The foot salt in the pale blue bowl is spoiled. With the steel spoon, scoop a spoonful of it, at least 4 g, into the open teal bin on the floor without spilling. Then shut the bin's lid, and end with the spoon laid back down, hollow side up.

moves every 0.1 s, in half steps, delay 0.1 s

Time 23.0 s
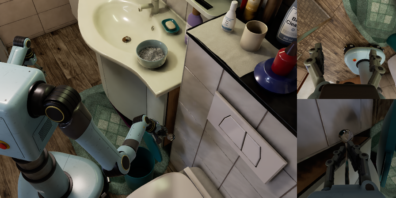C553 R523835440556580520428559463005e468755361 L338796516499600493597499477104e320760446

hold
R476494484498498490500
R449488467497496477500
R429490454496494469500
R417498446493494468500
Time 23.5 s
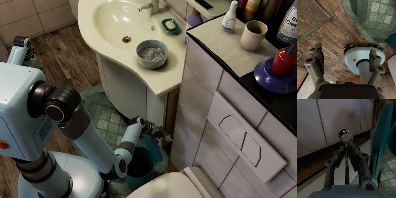C553 R516833436564574520436566461005e458757354 L338796516499600493597499477104e320760446

R413510441493496468500
R415520440493496468500
R421532440493498473500
R426544442494500474500
R431560444493500479500
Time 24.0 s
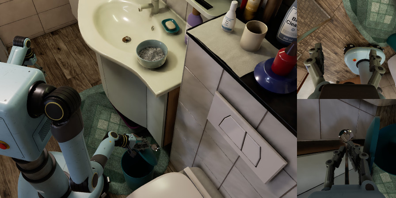C553 R494838420581556518457577453005e430760348 L338796516499600493597499477104e320760446

R441570447492502486500
R461580453485506491500
R480588463481508495500
R507576480474506504500
R526558494467506514500
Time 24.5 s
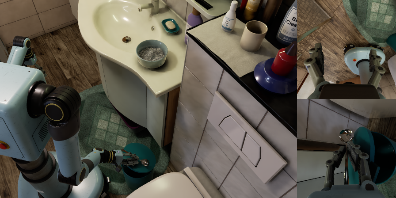C553 R483859408587548509464575445005e425765363 L338796516499600493597499477104e320760446

R538542502466504516500
R540530507466502518500
R537524511472500520500
R532520510479498517500
R515520505487498510500
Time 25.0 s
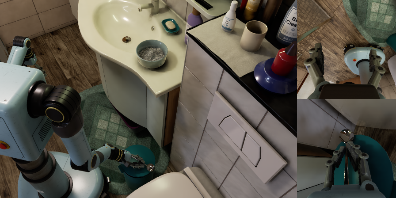C553 R493869409579561492454550427005e435767375 L338796516499600493597499477104e320760446

R499518498
hold
hold
hold
R496476495496500502500
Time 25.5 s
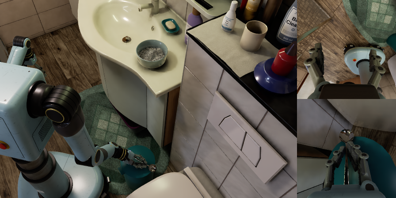C553 R494871409578562490454546424005e436767378 L338796516499600493597499477104e320760446

R496442495491496499500
R499410498490492496500
R501396497489492494500
R504390498487492495500
R506388500486490493500
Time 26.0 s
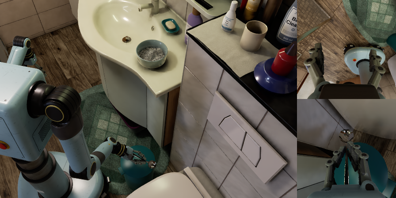C553 R493851409579560488458539418005e432763357 L338796516499600493597499477104e320760446

R509388501488490492500
R511386500488490492500
R510388502486490493500
R510388504486490493500
R510388504486492493500
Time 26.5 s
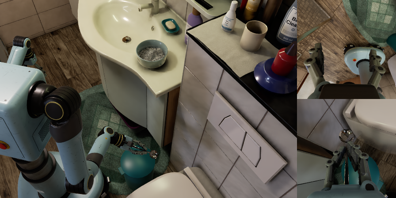C553 R496821409582556489468530410005e434758343 L338796516499600493597499477104e320760446

R511388506486492493500
R508386510487490495500
R506388510487488495500
R506390519487488495500
R506392530487490495500
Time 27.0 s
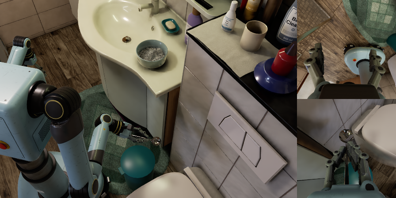C553 R498791412585552491478520404005e442755339 L338796516499600493597499477104e320760446

R506394541487488495500
R508398546487488495500
R509400553487486495500
R509404559487486495500
R509408563489484494500
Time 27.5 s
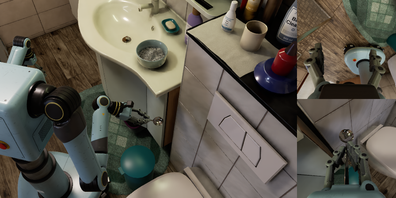C553 R500764425587548496491508401005e449760354 L338796516499600493597500477104e320760446

R509412570490482496500
R511418573490480496500
R513424579490478496500
R513436583491472495500
R513452583492466497500
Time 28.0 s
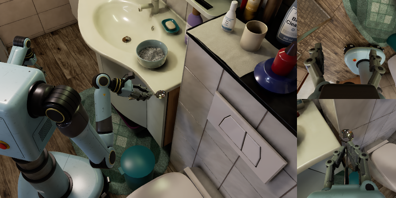C553 R503742446588546507509497400005e454764381 L338796516499600493597500477104e320760446

R515474563494464502500
R514492540498464510500
R513500521497462514500
R515502515493464514500
R528504521493474514500
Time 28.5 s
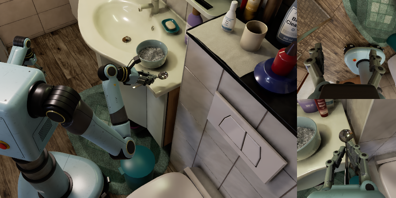C553 R507738459579551533541494409005e487745374 L338796516499600493597499477104e320760446

R545506531494484511500
R562510539
R571514542
R574520543503498501500
R570526538
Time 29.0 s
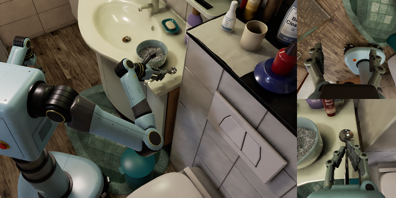C553 R522740469572558539551494414005e501728373 L338796516499600493597499477104e320760446

R553530530
R534530520
R519528509
R510524502
R502516499
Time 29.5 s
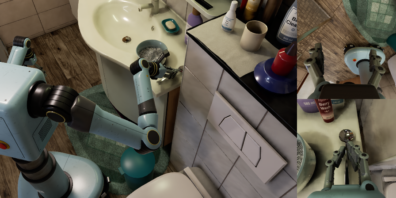C553 R534748475572557540552494414005e498733375 L338796516499600493597499477104e320760446

hold
hold
R499506498501500502540
R499506498501500502540
R501506497498502501540
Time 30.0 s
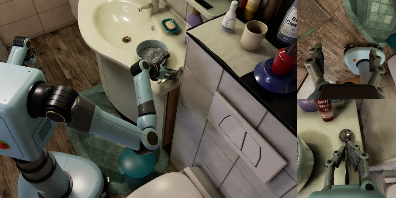C553 R534749475572556540552495415011e498733375 L338796516499600493597499477104e320760446

R501504497498502501540
R501504497500500500529
hold
hold
R499502498499502503500
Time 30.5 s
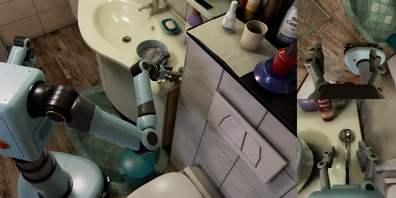C553 R534749475572556540552494415059e497733375 L338796516499600493597499477104e320760446

R499498498
R493480494
R487458490
R473442483
R459438474
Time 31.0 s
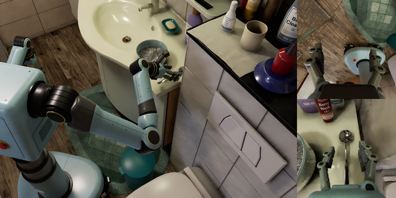C553 R532743474572557539551495414060e501728375 L338796516499600493597499477104e320760446

R442442465
R436452460
R441466462
R453480470498500501500
R473492483
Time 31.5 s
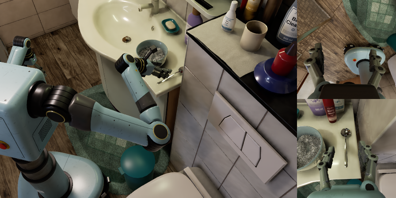C553 R517730465572557540551495414060e507717372 L338796516499600493597499477104e320760446

hold
hold
hold
hold
hold
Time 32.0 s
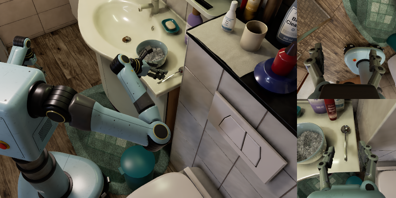C553 R515729464572557539551495414060e507717372 L338796516499600493597499477104e320760446

hold
hold
hold
hold
hold
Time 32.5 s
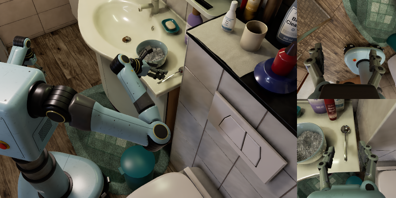C553 R515729464572557539551495414060e507717372 L338796516499600493597499477104e320760446

done
